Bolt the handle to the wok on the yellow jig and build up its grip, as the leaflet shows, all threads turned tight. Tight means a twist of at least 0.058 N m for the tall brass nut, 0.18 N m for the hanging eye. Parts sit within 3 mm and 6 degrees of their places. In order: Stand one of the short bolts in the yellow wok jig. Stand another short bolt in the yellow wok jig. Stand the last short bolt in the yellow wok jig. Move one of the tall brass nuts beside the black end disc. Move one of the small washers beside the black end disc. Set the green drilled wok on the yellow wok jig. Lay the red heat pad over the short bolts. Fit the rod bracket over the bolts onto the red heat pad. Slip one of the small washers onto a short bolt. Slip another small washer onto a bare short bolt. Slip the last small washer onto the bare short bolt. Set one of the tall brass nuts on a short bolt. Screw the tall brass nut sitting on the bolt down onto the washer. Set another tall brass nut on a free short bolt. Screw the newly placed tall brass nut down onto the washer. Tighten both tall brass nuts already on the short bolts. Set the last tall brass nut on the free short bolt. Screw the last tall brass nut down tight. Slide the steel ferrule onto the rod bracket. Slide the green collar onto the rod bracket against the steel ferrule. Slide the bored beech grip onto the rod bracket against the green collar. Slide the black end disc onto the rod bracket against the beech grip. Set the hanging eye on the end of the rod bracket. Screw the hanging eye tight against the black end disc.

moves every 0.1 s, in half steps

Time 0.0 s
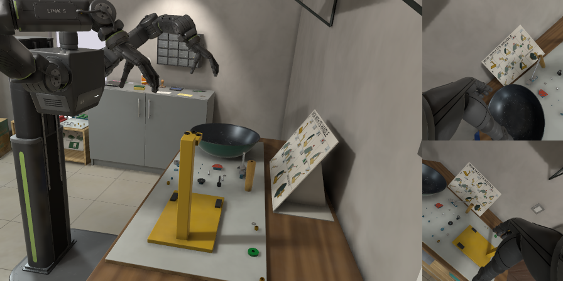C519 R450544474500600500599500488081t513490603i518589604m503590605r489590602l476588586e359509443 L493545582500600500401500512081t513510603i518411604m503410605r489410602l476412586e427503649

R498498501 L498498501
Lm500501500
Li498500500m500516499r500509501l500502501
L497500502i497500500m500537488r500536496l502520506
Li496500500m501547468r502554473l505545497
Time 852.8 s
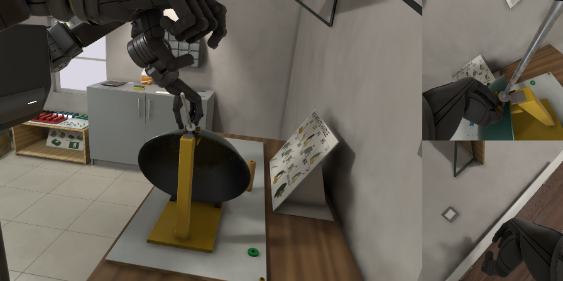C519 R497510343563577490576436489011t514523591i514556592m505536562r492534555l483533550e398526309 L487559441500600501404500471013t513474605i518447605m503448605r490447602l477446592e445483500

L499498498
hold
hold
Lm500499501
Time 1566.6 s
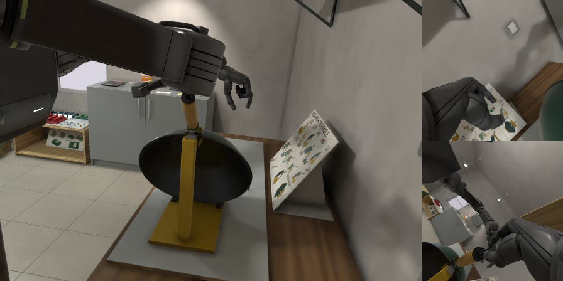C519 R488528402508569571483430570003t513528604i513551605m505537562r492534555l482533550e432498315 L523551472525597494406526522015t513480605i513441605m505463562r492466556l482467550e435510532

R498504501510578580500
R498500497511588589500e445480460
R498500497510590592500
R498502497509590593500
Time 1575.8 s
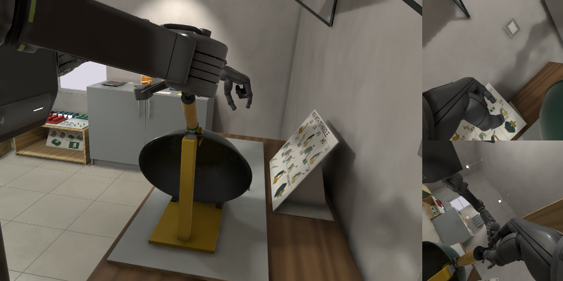C519 R489528402507570571475432569003t513529605i513551606m505537562r492534555l482533550e433498316 L523551472525597494406526522015t513480605i513441605m505463562r492466556l482467550e435510532

R498504501508556555500
R497500495507562560500
R497500495506562563500
R499500498506562563500i500499499
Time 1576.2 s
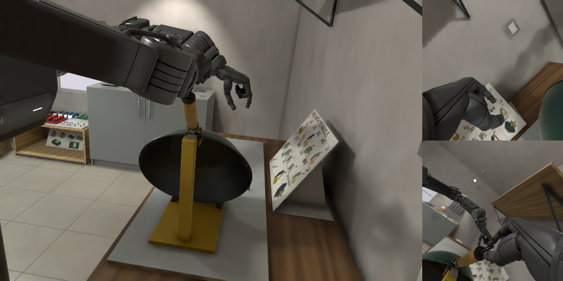C519 R489529403508569571522429567003t512528605i513551606m505537562r492534555l482533550e427497310 L522551471525597494406526522015t513480605i513441605m505463562r492466556l482467550e435510532

R499500498509562564500
R498500497508562562500
R498500497508562562500t500500499
R498500497506562563500i499499500
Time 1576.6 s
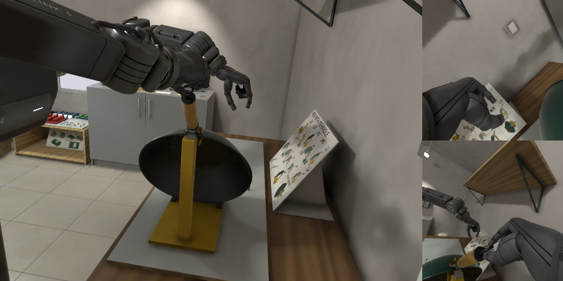C519 R489529403508569572572446543003t512528605i513551605m505537562r492534555l482533550e422495307 L523551472525597494406526522015t513480605i513441605m505463562r492466556l482467550e435510532

R498500497506562563500
R498500497506562563500t501500500
R498500497506562563500
R497500495506562563500t501501500
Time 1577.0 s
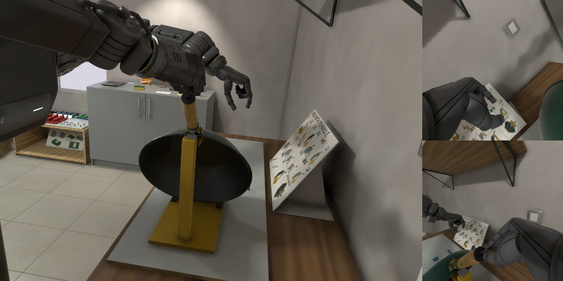C519 R489529403508569572597478510004t512527604i513550605m505537562r492534555l482533550e420492308 L523551472525597494406526522015t513480605i513441605m505463562r492466556l482467550e435510532

R496500498506562563500t501501500
R496500498506562563500
R496500498506562563500
R496498498506562563500t501502500
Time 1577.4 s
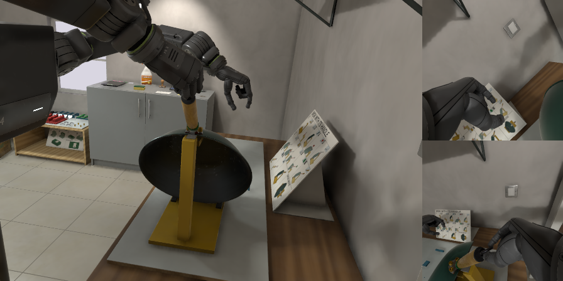C519 R489529403508569572595515474004t512527604i513550605m505537562r492534555l482533550e421485314 L523551472525597494406526522015t513480605i513441605m505463562r492466556l482467550e435510532

R496498498506562563500
R494498499506562563500
R494498499506562563500e522472555
R496498501507562565500t503503499
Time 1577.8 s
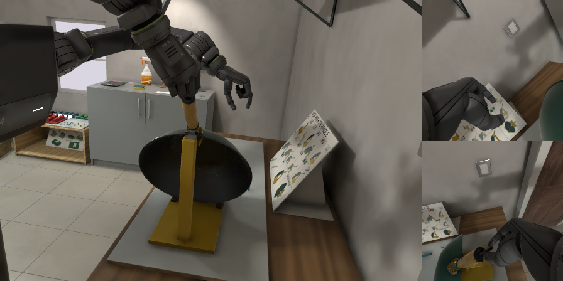C519 R489529403509570571568548445004t512527605i513551605m505537562r492534555l482533550e424479322 L523551472525597494406526522015t513480605i513441605m505463562r492466556l482467550e435510532

R497498499507562565500i500499500
R497498499507560565500t503503499
R497498499506560563500
R497500499507558560500t503503500e526494550
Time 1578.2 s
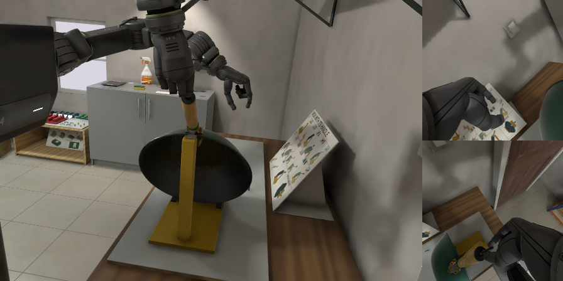C519 R488529403508570571522568430003t512528604i513551606m505537562r492534555l482533550e429478330 L523551472525597494406526522015t513480605i513441605m505463562r492466556l482467550e435510532

R499498498504542543500
Ri500498499
R498498497
hold
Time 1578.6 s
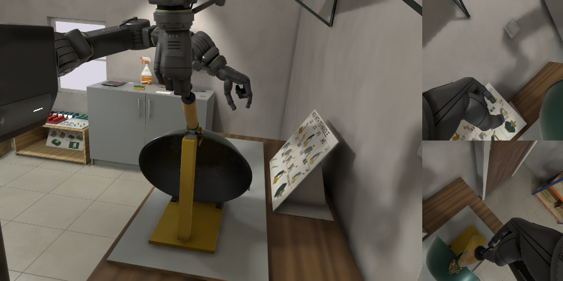C519 R488529403508570571502571430001t512529605i513550605m505537562r492534555l482533550e431477335 L523551472525597494406526522015t513480605i513441605m505463562r492466556l482467550e435510532

hold
Rt503501499
hold
R498498494
R496486483499492491500t503501500i499500500
R497476473498480479500
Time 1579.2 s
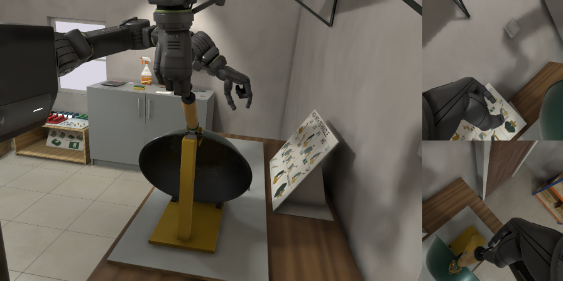C519 R488529403508570571503571430003t512528604i513550605m505537562r492534555l482533550e431477334 L523551472525597494406526522015t513480605i513441605m505463562r492466556l482467550e435510532

R497476473495454453500e463494455
R497486481493430428500e456500441
R496494491490412408500t499500500i500501500e453510430
R496498498490404401500t498499500e458526422
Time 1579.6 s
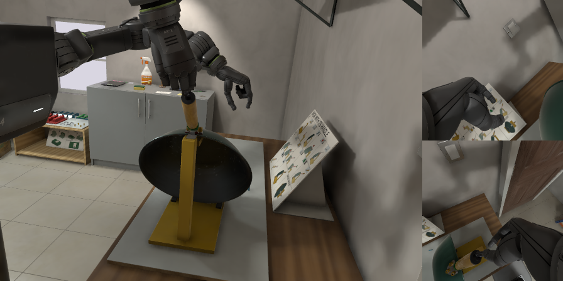C519 R489526399508570571542562434001t515529604i513550605m505537562r492534555l482533550e424476325 L523551471525597494406526522015t513480605i513441605m505463562r492466556l482467550e435510532

R496498501488402400500
R496498501490402398500t498499500
R496498501490402398500
R494500499490402398500e485574433
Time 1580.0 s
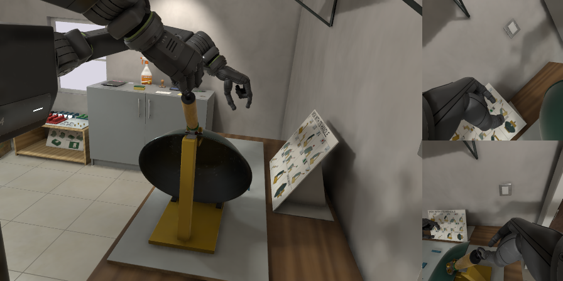C519 R489526399508570571595517472003t513528604i513550605m505537562r492534555l482533550e418485311 L523551472525597494406526522015t513480605i513441605m505463562r492466556l482467550e435510532

R494500499490408406500
R496500501492414412500
R500496500492416412500e501462526
R502494499493414406500e521484524
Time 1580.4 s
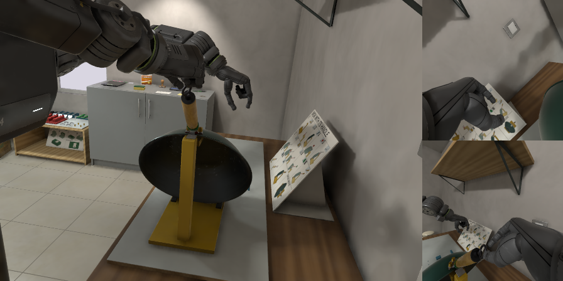C519 R489526400509569571585458531003t512528604i513551605m505537562r492534555l482533550e416487308 L523551471525597494406526522015t513480605i513441605m505463562r492466556l482467550e435510532

R496498498491406403500e545538506
R493504497488402402500e560570501
R496506493487402401500
R497504495487402401500
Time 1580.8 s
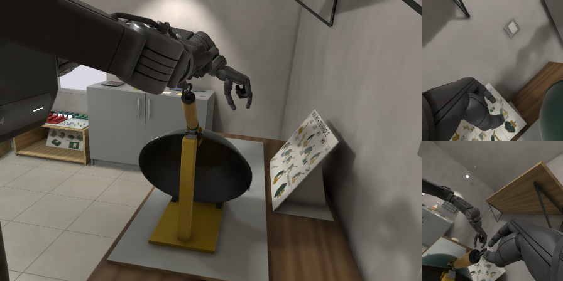C519 R489525400509569571522429567003t512528604i513551605m505537562r492534555l482533550e424494310 L523551471525597494406526522015t513480605i513441605m505463562r492466556l482467550e435510532

R496502498492418419500
R496500501496448450500
hold
hold
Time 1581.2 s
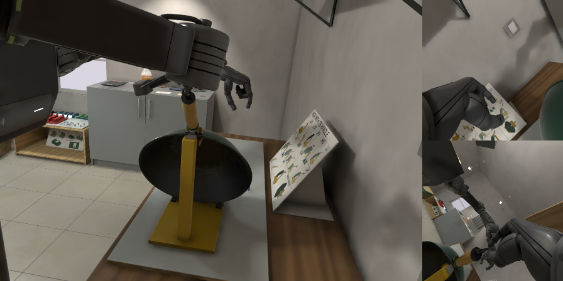C519 R488526399508570571472433569003t512528604i513551605m505537562r492534555l482533550e432497315 L523551472525597494406526522015t513480605i513441605m505463562r492466556l482467550e435510532

hold
hold
hold
hold
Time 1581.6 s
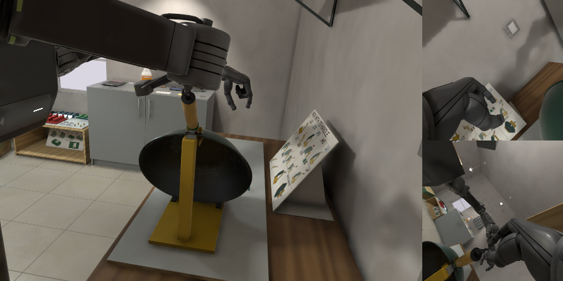C519 R488526399508569572471433568003t512528604i513551605m505537562r492534555l482533550e432498315 L523551471525597494406526522015t513480605i513441605m505463562r492466556l482467550e435510532

R498512516
R499522524499504503500
R499522524502520521500
R499512513505540540500
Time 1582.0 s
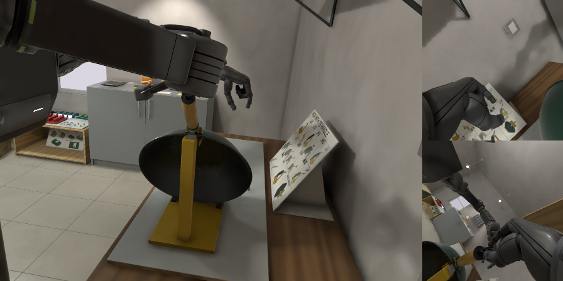C519 R489529403508570571479431569003t512528604i513551605m505537562r492534555l482533550e433498316 L523551472525597494406526522015t513480605i513441605m505463562r492466556l482467550e435510532

R498504501508556555500
R496500498508562562500
R498500497506562563500i500499500
R498500497506562563500
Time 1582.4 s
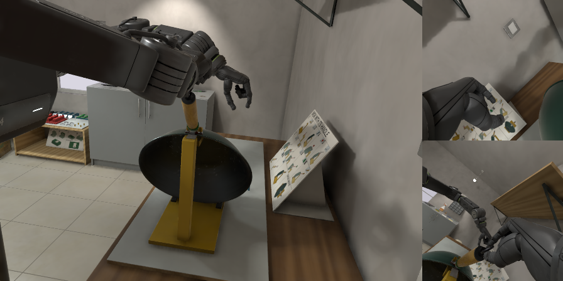C519 R489529403508569572528430565003t512528604i513551605m505537562r492534555l482533550e427498310 L522551471525597494406526522015t513480605i513441605m505463562r492466556l482467550e435510532

R501500497506562563500t501500500
R498500497509562564500
R498500497508562562500i499499500
R498500497506562563500i499499500
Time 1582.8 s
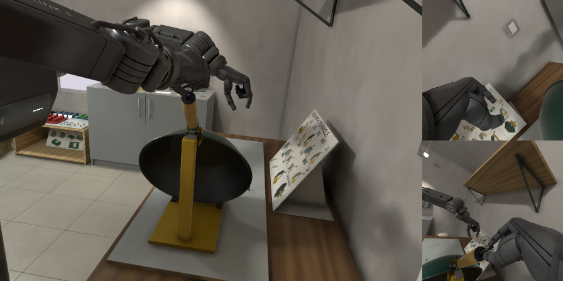C519 R489529403508569572568443547003t512528604i513551605m505537562r492534555l482533550e422495307 L523551472525597494406526522015t513480605i513441605m505463562r492466556l482467550e435510532

R498500497506562563500t501501500
R498500497506562563500e496486505
R498500497506562563500
R496500498506562563500
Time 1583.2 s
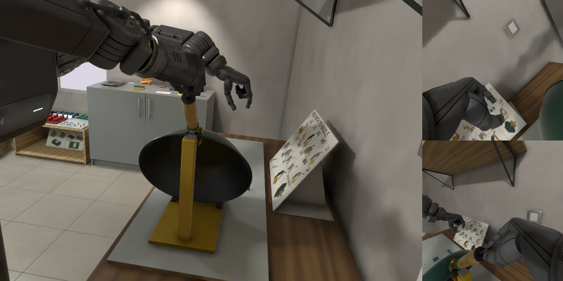C519 R489529403508569572597478510003t512528605i513550606m505537562r492534555l482533550e420493307 L523551472525597494406526522015t513480605i513441605m505463562r492466556l482467550e435510532

R496500498506562563500
R496500498506562563500e508448545
R496500498506562563500
R496500498506562563500
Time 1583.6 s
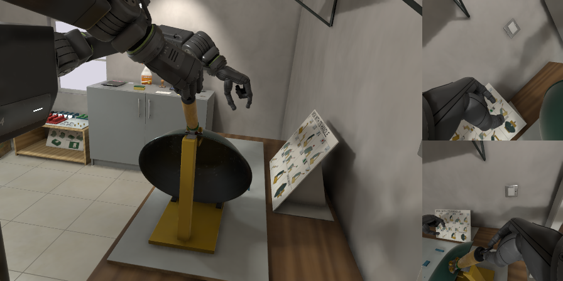C519 R489529403508569572595516474003t512527605i513550605m505537562r492534555l482533550e421485314 L523551472525597494406526522015t513480605i513441605m505463562r492466556l482467550e435510532

R496500498506562563500t501502500
R496498498506562563500
R496498498506562563500
R496498498506562563500t502503500e525476555
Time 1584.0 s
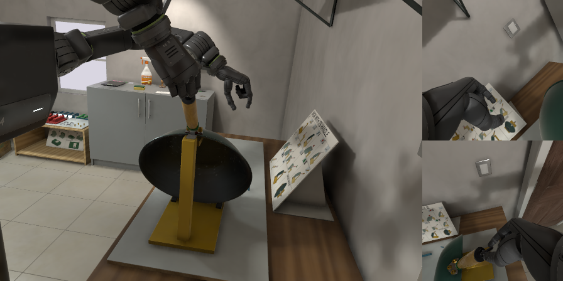C519 R489529403509569571568549445004t511527605i513550605m505537562r492534555l482533550e424480322 L523551472525597494406526522015t513480605i513441605m505463562r492466556l482467550e435510532

R496498501506562563500
R496498501507562565500t503503499
R496500501507560565500
R496500498507558560500t504503499e529498548
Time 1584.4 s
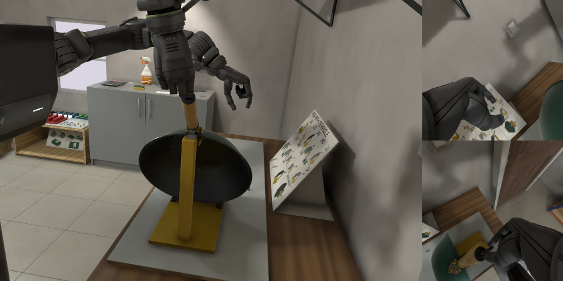C519 R489529403508570571522569430003t511528605i513551606m505537562r492534555l482533550e429477330 L523551472525597494406526522015t513480605i513441605m505463562r492466556l482467550e435510532

R496500498504540543500
R497498499t505503499
Rt505504499
hold
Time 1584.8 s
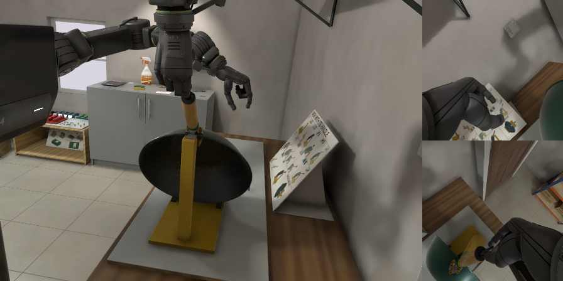C519 R488529403508570571502571430003t511528604i513551606m505537562r492534555l482533550e431477334 L523551472525597494406526522015t513480605i513441605m505463562r492466556l482467550e435510532

Rt506503499
Ri500499499
Rt506503500
Rt506503500
Ri500498500
Rt507503500
R496498498499486484500
R494500499497464463500
